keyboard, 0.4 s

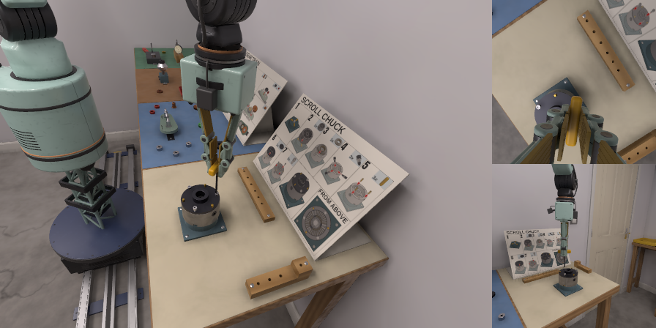R -34 364 446, 0 100 0, 94 0 -35, 14. Base. Camera 1419, 6 62 78, 100 -9 0

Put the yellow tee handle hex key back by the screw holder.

> q35 x3
